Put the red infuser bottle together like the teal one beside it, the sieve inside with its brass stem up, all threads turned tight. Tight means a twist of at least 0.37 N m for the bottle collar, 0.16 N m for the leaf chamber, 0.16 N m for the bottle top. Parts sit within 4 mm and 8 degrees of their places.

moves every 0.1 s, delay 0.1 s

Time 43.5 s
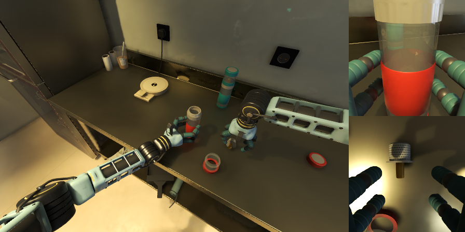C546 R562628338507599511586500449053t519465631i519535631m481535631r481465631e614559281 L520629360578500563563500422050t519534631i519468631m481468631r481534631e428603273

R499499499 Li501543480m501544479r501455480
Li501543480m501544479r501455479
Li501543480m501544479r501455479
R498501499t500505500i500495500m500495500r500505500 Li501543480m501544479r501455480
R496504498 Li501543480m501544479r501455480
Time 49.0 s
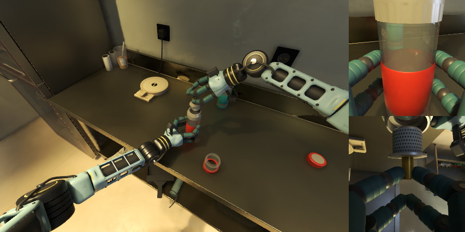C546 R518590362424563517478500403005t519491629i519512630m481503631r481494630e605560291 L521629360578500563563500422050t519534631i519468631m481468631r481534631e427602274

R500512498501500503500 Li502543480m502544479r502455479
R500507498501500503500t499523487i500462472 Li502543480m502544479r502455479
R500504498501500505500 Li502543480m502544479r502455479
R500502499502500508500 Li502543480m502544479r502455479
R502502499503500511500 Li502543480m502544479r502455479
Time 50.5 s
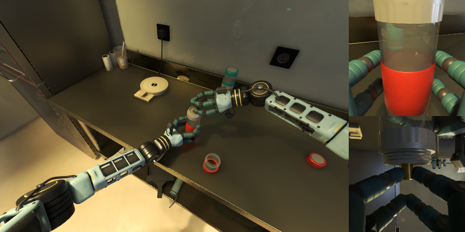C546 R522600361410539520478499402005t518490629i519512630m481503631r481494630e609573284 L520629360578500563563500422050t519534631i519468631m481468631r481534631e427602274

Li502543480m502544479r502455479
Rt500518491i500469481m500469478r500529480 Li502543480m502544479r502455479
Rt500506497i500489495m500488494r500511494 Li502543480m502544479r502455479
R499499499500499500500t500499500i500501500m500501500r500499500 Li502543480m502544479r502455479
R499499499500498500500t500497500i500503500m500503500r500497500 Li502543480m502544479r502455479
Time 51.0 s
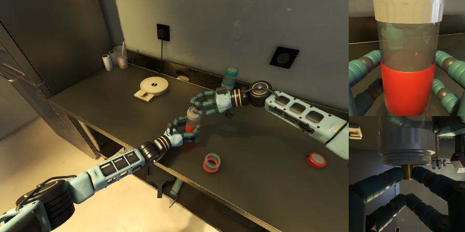C546 R522601361410539520478499402007t518489630i519513630m481504631r481493631e609573284 L520629360578500563563500422050t519534631i519468631m481468631r481534631e427602274

R499498499t500496500i500505500m500505500r500496500 Li502543480m502544479r502455479
R500491499500498500500t500482501i500517500m500522500r500481500 Li502543480m502544479r502455479
R500481499500495498500t500471501i500528500m500533500r500470500 Li502543480m502544479r502455479
R502465495500483489500t500470501i500529500m500535499r500467500 Li502543480m502544479r502455479
R504454488500468479500t500482500i500519500m500524499 Li502543480m502544479r502455479
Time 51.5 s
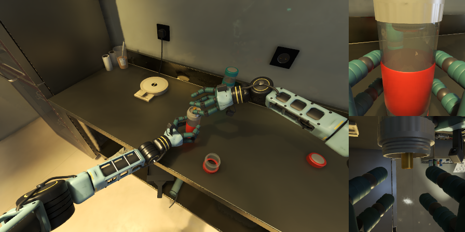C546 R522597361410540515483499401052t518466631i519533631m481529632r481471632e608572284 L520629360578500563563500422050t519534631i519468631m481468631r481534631e427602274

R510462472502456471500i500509500 Li502543480m502544479r502455479
R515479457506450468500 Li502543480m502544479r502455479
R519504448511448467500r500497500e480472519 Li502543480m502544479r502455479
R520522446515447469500 Li502543480m502544479r502455479
R519536448519447471500r500499500 Li502543480m502544479r502455479
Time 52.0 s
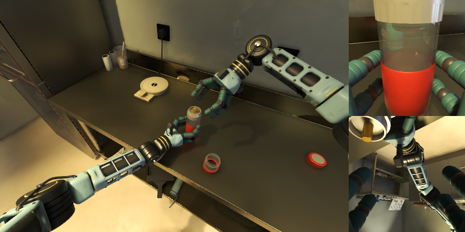C546 R528589346439574471545502411077t518453631i519547631m481547631r481454631e599560295 L521629360578500563563500422050t519534631i519468631m481468631r481534631e427602274

R517544450523447474500 Li502543480m502544479r502455479
R515549453527446478500 Li502543480m502544479r502455479
R515552456530447483500 Li502543480m502544479r502455479
R514554460531448488500 Li502543480m502544479r502455479
R512553465529452493500 Li502543480m502544479r502455479
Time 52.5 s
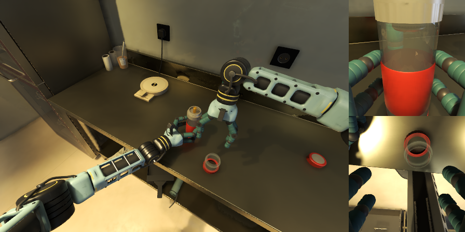C546 R536609326491597478595501468077t518453631i519547631m481547631r481453631e602558294 L521629360578500563563500422050t519534631i519468631m481468631r481534631e427602274

R508544473521465496500 Li502543480m502544479r502455479
R504533483511481499500 Li502543480m502544479r502455479
R501519491504493500500 Li502543480m502544479r502455479
Li502543480m502544479r502455479
Li502543480m502544479r502455479
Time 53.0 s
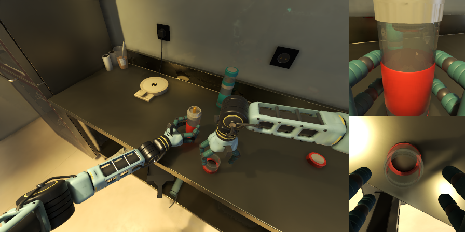C546 R539624318500600500600500507077t518453631i519547631m481547631r481453631e608562288 L520629360578500563563500422050t519534631i519468631m481468631r481534631e427602274

R500500499 Li502543480m502544479r502455479
Li502543480m502544479r502455479
Li502543480m502544479r502455479
R499504501t501505500i500495500m500495500r500505500 Li502543480m502544479r502455479
R498512502 Li502543480m502544479r502455479
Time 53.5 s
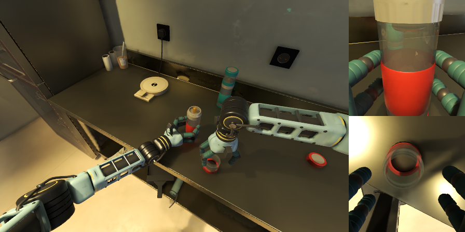C546 R539625318500600500600500507077t518454631i519547631m481547631r481453631e608563287 L521629360577500563563500423050t519534631i519468631m481468631r481534631e427602274

R497525504t500505500m500495500r500505500 Li502543480m502544479r502455479
R496537506t500505500i500495500m500495500r500505500e491511506 Li502543480m502544479r502455479
R496542506t500505500i500495500m500495500r500505500 Li502543480m502544479r502455479
R496538504t500505500i500495500m500495500r500505500 Li502543480m502544479r502455479
R498527502t500505500i500495500m500495500r500505500 Li502543480m502544479r502455479
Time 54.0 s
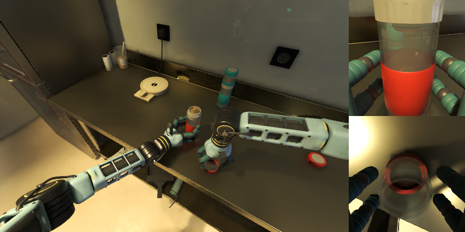C546 R538637321500600499600500506061t519462631i519539631m481539631r481461631e606566289 L521629360577500563563500423050t519534631i519468631m481468631r481534631e427602274

R499514500t500505500i500495500m500495500r500505500 Li502543480m502544479r502455479
R500505500501500500500t500505500i500495500m500495500r500505500 Li502543480m502544479r502455479
Rt500505500i500495500m500495500r500505500 Li502543480m502544479r502455479
Rt500505500i500495500m500495500r500505500 Li502543480m502544479r502455479
Rt500505500i500495500m500499500r500505500 Li502543480m502544479r502455479
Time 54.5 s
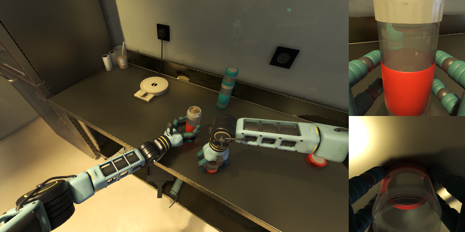C546 R538643321500600500600500507047t519469631i519533631m481533631r481467631e605569289 L521629360577500563563500423050t519534631i519468631m481468631r481534631e427602274

Rt500499500i500495500r500500499 Li502543480m502544479r502455479
Rt500505499i500491498m500490498r500509498 Li502543480m502544479r502455479
Rt500517495i500474492m500472492r500527492 Li502543480m502544479r502455479
Rt500528489i500461482m500458482r500542482 Li502543480m502544479r502455479
R499498499t500529488i500459480m500455479r500545479 Li502543480m502544479r502455479
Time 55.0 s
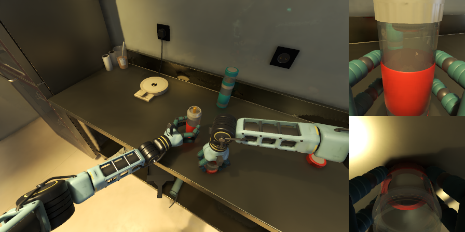C546 R538643321500600500600500506038t519473630i519527631m481531631r481469631e605569289 L521629360578500563563500422050t519534631i519468631m481468631r481534631e427602274

R499490499500497500500t499526489m500455478r500545478 Li502543480m502544479r502455479
R499479500500493500500t499525490i500460480 Li502543480m502544479r502455479
R499460502500478500500m500456479r500544479 Li502543480m502544479r502455479
R497443506500462500500 Li502543480m502544479r502455479
R494431512500448500500 Li502543480m502544479r502455479
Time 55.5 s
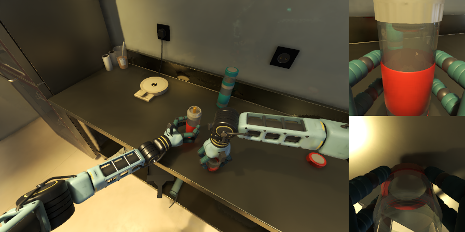C546 R538637321500600500599500515034t520476629i519526630m481531631r481470631e605566289 L521629360578500563563500422050t519534631i519468631m481468631r481534631e427602274

R491427521500442499500 Li502543480m502544479r502455479
R487428531500439499500 Li502543480m502544479r502455479
R483433541500438499500 Li502543480m502544479r502455479
R480442551500438500500 Li502543480m502544479r502455479
R477451558500438500500 Li502543480m502544479r502455479
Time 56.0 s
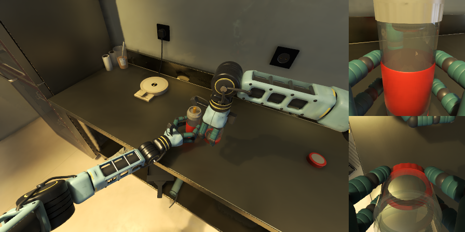C546 R534608331500600500557500582034t520476629i519526630m481531631r481470631e601556295 L521629360577500563563500423050t519534631i519468631m481468631r481534631e427602274

R475465563500440500500t498524491 Li502543480m502544479r502455479
R475477562501444500500 Li502543480m502544479r502455479
R479492550501455500500 Li502543480m502544479r502455479
R486502535501467500500 Li502543480m502544479r502455479
R493506519502481500500 Li502543480m502544479r502455479
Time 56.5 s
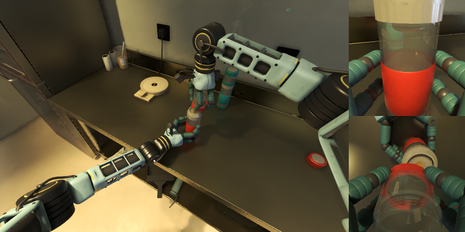C546 R523594357500600499473501596034t520476629i519526630m481531631r481470631e580550305 L521629360577500563563500423050t519534631i519468631m481468631r481534631e428602274

Li502543480m502544479r502455479
Li502543480m502544479r502455479
Li502543480m502544479r502455479
Li502543480m502544479r502455479
Li502543480m502544479r502455479
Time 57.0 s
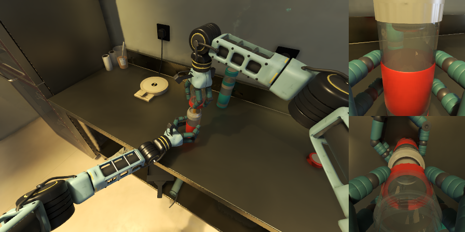C546 R522595361500600500461500592034t520476629i519526630m481531631r481470631e575550306 L521629360577500563563500423050t519534631i519468631m481468631r481534631e427602274

Li502543480m502544479r502455479
Li502543480m502544479r502455479
R500500499 Li502543480m502544479r502455479
Li502543480m502544479r502455479
Li502543480m502544479r502455479
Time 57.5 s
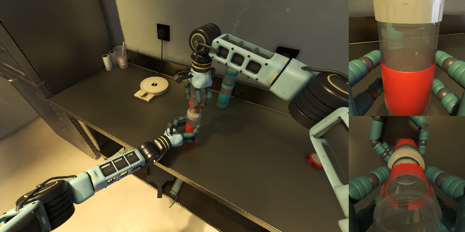C546 R522595361500600500462500592034t520476629i519526630m481531631r481470631e575550306 L521629360577500563563500423050t519534631i519468631m481468631r481534631e427602274

Li502543480m502544479r502455479
Rt499523491i501461480m501456478r501544478 Li502543480m502544479r502455479
Ri501461480m501456478r501544478 Li502543480m502544479r502455479
Ri501461480m501456478r501544478 Li502543480m502544479r502455479
R500501498i501461480m501456478r501544478 Li502543480m502544479r502455479
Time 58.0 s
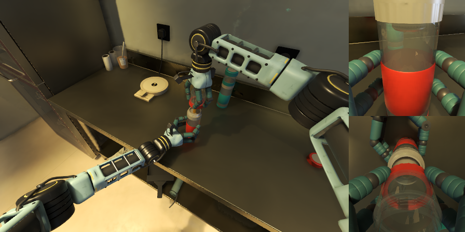C546 R522595361500600500462500592034t520476629i519526630m481531631r481470631e575550306 L521629360577500563563500423050t519534631i519468631m481468631r481534631e427602274

R499505497i501461480m501456478r501544478 Li502543480m502544479r502455479
R498510497i501461480m501456478r501544478 Li502543480m502544479r502455479
R497516497i501461480m501456478r501544478 Li502543480m502544479r502455479
R497519497i502461480m501456478r501544478 Li502543480m502544479r502455479
R498519497i502461480m502456478r502544478 Li502543480m502544479r502455479
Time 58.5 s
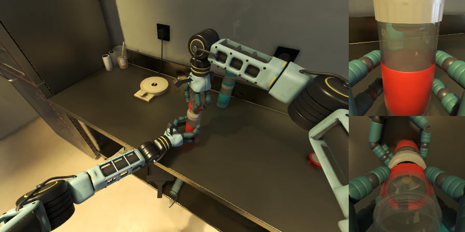C546 R522599360500600500462500592034t520476629i519526630m481531631r481470631e576551306 L521629360577500563563500423050t519534631i519468631m481468631r481534631e427602274

R499516498t498523492i502461480m502456478r502544478 Li502543480m502544479r502455479
R500511498i502461480m502456478r502544478 Li502543480m502544479r502455479
R500506499500513500500i502461480m502456478r502544478 Li502543480m502544479r502455479
R500503499500537500500i502461480m502456478r502544478 Li502543480m502544479r502455479
R500503499499559500500i502461480m502456478r502544478e498498501 Li502543480m502544479r502455479
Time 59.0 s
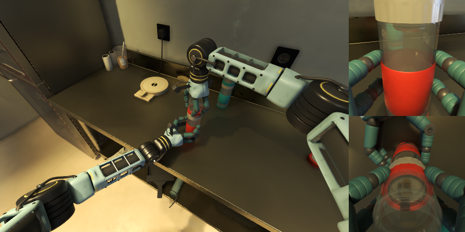C546 R521604360500600501468499595034t519475630i519526630m481531631r481470631e576554306 L521629360578500563563500422050t519534631i519468631m481468631r481534631e427602274

R500502499499572500500i502461480m502456478r502544478 Li502543480m502544479r502455479
R501502499500576500500i502461480m502456478r502544478 Li502543481m502544479r502455479
R501502498500578500500i502461480m502456478r502544478 Li502543481m502544479r502455479
R501502498500578501500i502461480m502456478r502544478 Li502543481m502544479r502455479
R500502498500578501500i502461480m502456478r502544478 Li502543481m502544479r502455479
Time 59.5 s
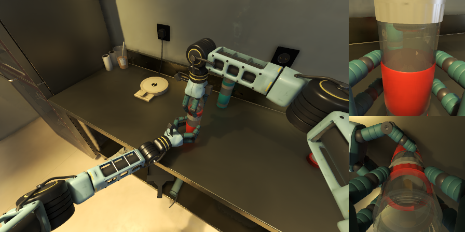C546 R521604361501600501556499583034t519475630i519526630m481531631r481470631e575553306 L521629360578500563563501422050t519534631i519468631m481468631r481534631e428602274

R500503498500577501500i502461480m502456478r502544478 Li502543481m502544479r502455479
R500503498499577501500i502461480m502456478r502544478 Li502543481m502544479r502455479
R500503498499577501500i502461480m502456478r502544478 Li502543481m502544479r502455479
R499503498500578500500i502461480m502456478r502544478 Li502543481m502544479r502455479
R499502498500578500500i502461480m502456478r502544478 L500501501i502543481m502544479r502455479
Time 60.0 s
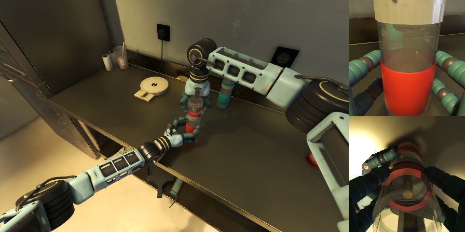C546 R522604361500600500597500475034t519475630i519526630m481531631r481470631e576554307 L520629360578499563563501422050t519534631i519468631m481468631r481534631e427603274

R499502498500578500500i502461481m502456478r502544478 Li502543481m502544479r502455479
R499502498500577501500i502461481m502456478r502544478 Li502543480m502544479r502455479
R499502498500577501500i502461481m502456478r502544478 Li502543480m502544479r502455479
R498502498500577501500i502461481m502456478r502544478 Li502543480m502544479r502455479
R498502498500578500500i502461481m502456478r502544478 Li502543480m502544479r502455479
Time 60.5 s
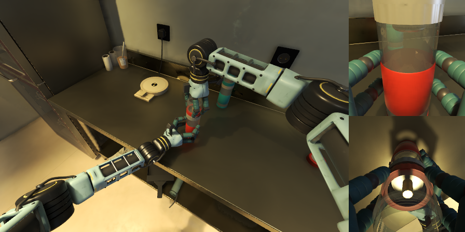C546 R522604361500600501530500405034t519475630i519526630m481531631r481470631e576554306 L520629360578499563563500422050t519534631i519468631m481468631r481534631e427602274

R498502498499578500500i502461481m502456478r502544478 Li502543480m502544479r502455479
R498502499499577500500i502461481m502456478r502544478 Li502543480m502544479r502455479
R498502499500577501500i502461481m502456478r502544478 Li502544480m502544479r502455479
R498502499500577501500i502461481m502456478r502544478 Li502544480m502544479r502455479
R499502499500578501500i502461481m502456478r502544478 Li502544480m502544479r502455479
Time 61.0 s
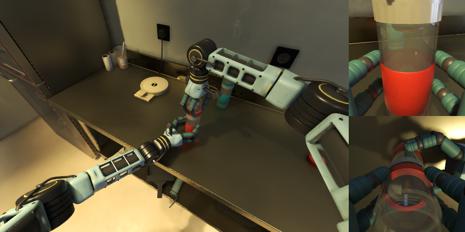C546 R522605360500600501420501440034t519475630i519526630m481531631r481470631e576555306 L520629360577499563563499423050t519534631i519468631m481468631r481534631e427602274

R499502499499578500500i502461481m502456478r502544478 Li502544480m502544479r502455479
R499501499499564500500i502461481m502456478r502544478 Li502544480m502544479r502455479
R499501500500540500500i502461481m502456478r502544478 Li502544480m502544479r502455479
R499501500i502462481m502456478r502544478 Li502544480m502544479r502455479
Ri502462481m502456478r502544478 Li502544480m502544479r502455479
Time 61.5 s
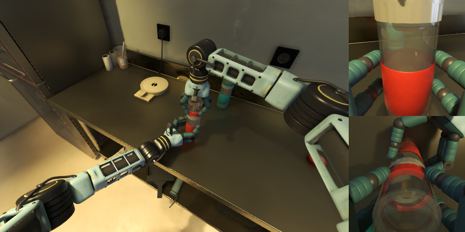C546 R521605360501600500403500524034t519475630i519526630m481531631r481470631e576556306 L520629360577500563563500423050t519534631i519468631m481468631r481534631e427602274

Ri502462481m502456478r502544478 Li502544480m502544479r502455479
Ri502462481m502456478r502544478 Li502544480m502544479r502455479
Rt499518495i502470488m502465486r502535486 Li502544480m502544479r502455479
Rt500506498i501489497m501487497r501513497 Li502544480m502544479r502455479
R500501499499499500500t500499500i500501500m500501500r500499500 Li502544480m502544479r502455479
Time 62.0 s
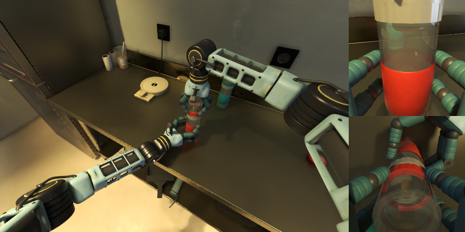C546 R521605360501600501404500526035t519475630i519526630m481531631r481469631e576556306 L520629360577500563563500423050t519534631i519468631m481468631r481534631e427602274

Rt500497500i500503500m500503500r500497500 Li502544480m502544479r502455479
R500500499500494500500t500496500i500505500m500505500r500496500 Li502543480m502544479r502455479
R500499499500474500500t499492500i500509500m500507500r500495500 Li502543480m502544479r502455479
R500499499500451500500t499491501m500505500r500495500 Li502543480m502544479r502455479
R500499499500433500500m500501500r500499500 Li502543480m502544479r502455479
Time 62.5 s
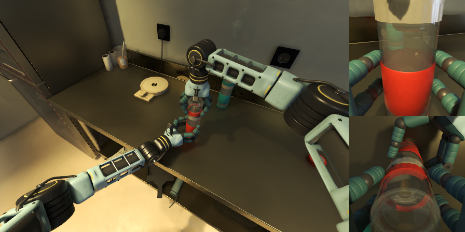C546 R521605360501600500401501510050t519467630i519533630m481537631r481463631e576556306 L521629360577500563563500423050t519534631i519468631m481468631r481534631e427602274

R500499499500426500500t499498501i500502501 Li502543480m502544479r502455479
R500499499500424500500t500501500m500498500r500502500 Li502543480m502544479r502455479
R500499499500424500500 Li502543480m502544479r502455479
R500499499500424500500t500501500 Li502543480m502544479r502455479
R500499499500423500500 Li502543480m502544479r502455479
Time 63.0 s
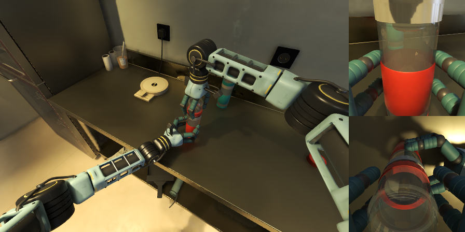C546 R521605360500600500443500418057t519464631i519537631m481537631r481463631e576555306 L521629360577500563563500423050t519534631i519468631m481468631r481534631e427602274

R500500499500423500500 Li502543480m502544479r502455479
R500500499500423500500 Li502543480m502544479r502455479
R500500499500424500500 Li502543480m502544479r502455479
R500499499500424500500 Li502543480m502544479r502455479
R500499499500424500500 Li502543481m502544479r502455479
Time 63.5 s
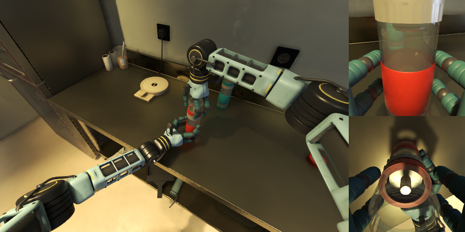C546 R522605360500600500549500413056t519464631i519537631m481536631r481464631e576555306 L521629360577500563563500423050t519534631i519468631m481468631r481534631e427602274

R500499499500423500500 Li502543481m502544479r502455479
R500500499500423500500 Li502543480m502544479r502455479
R500500499500423500500 Li502543480m502544479r502455479
R500500499500424500500 Li502543480m502544479r502455479
R500499499500424500500 Li502543481m502544479r502455479
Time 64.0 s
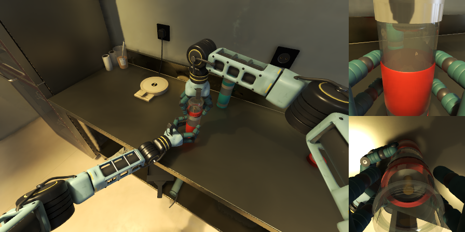C546 R522605360501600500600499495056t519464631i519537631m481536631r481464631e576554306 L521629360577500563563500423050t519534631i519468631m481468631r481534631e427602274

R500499499500424500500 Li502543481m502544479r502455479
R500500499500423500500 Li502543480m502544479r502455479
R500500499500423500500 Li502543480m502544479r502455479
R500500499500423500500 Li502543481m502544479r502455479
R500499499500424500500 Li502543481m502544479r502455479
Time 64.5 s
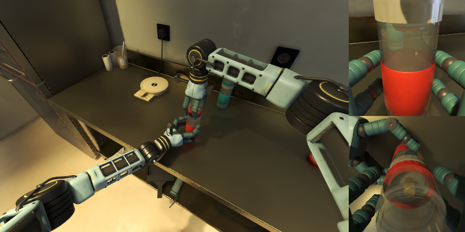C546 R522605360501600500539500592056t519464631i519537631m481536631r481464631e576554306 L521629360577500563563500423050t519534631i519468631m481468631r481534631e427602274

R500499499500428500500 Li502543481m502544479r502455479
R500499499500448500500 Li502543480m502544479r502455479
Li502543480m502544479r502455479
Li502543481m502544479r502455479
Li502543481m502544479r502455479
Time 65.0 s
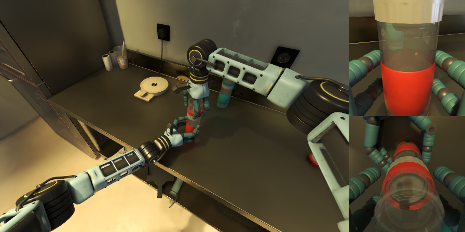C546 R522605360500600501462500593056t519464631i519537631m481536631r481464631e576554306 L521629360577500563563500423050t519534631i519468631m481468631r481534631e427602274

Li502543481m502544479r502455479
Li502543481m502544479r502455479
Rt500505500i500495500m500495500r500505500 Li502543481m502544479r502455479
Li502543481m502544479r502455479
R500500498500501500500t500505500i500495500m500495500r500505500 Li502543481m502544479r502455479
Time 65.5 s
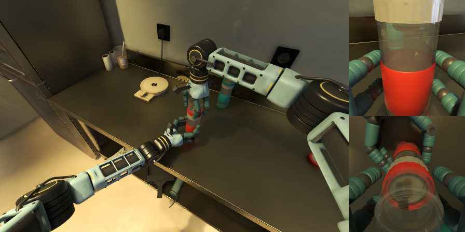C546 R522605360500600500462500592052t519466631i519535631m481535631r481466631e576554306 L521629360577500563563500423050t519534631i519468631m481468631r481534631e427602274

R500500498500502500500t500505500i500495500m500501500r500505500 Li502543481m502544479r502455479
Rt500505500i500495500r500505500 Li502543481m502544479r502455479
R500500499500502500500t500505500i500499500r500499500 Li502543481m502544479r502455479
R500500499500515500500t500502500r500499500 Li502543481m502544479r502455479
R500500499500538500500t500510497i500481495m500482497r500517496 Li502543481m502544479r502455479
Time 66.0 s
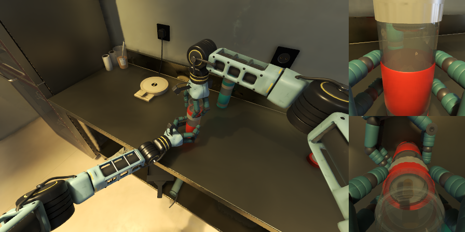C546 R521605360500600500464500593043t519473631i519532632m481536631r481469631e576554306 L521629360577500563563500423050t519534631i519468631m481468631r481534631e427602274

R500500499500559500500t500521493i500465487m500465490r500534488 Li502543481m502544479r502455479
R501499499500571500500t500529487i500455477m500454480r500544478 Li502543481m502544479r502455479
R501499499500575500500t500527488i500456478r500543479 Li502543481m502544479r502455479
R501499498500577500500 Li502543481m502544479r502455479
R500499498500577500500 Li502543481m502544479r502455479
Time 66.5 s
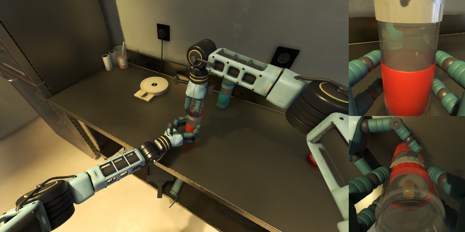C546 R522605360501600500549500587037t519476630i519529631m481533631r481472631e576554306 L521629359578500563563501422050t519534631i519468631m481468631r481534631e427602273

R500499498500577501500t499525489 Li502543481m502544479r502455479
R500499498500576501500 Li502543481m502544479r502455479
R500499498500576500500e499499500 Li502543481m502544479r502455479
R500500498500576500500 Li502543481m502544479r502455479
R500500498500576500500 Li502543481m502544479r502455479
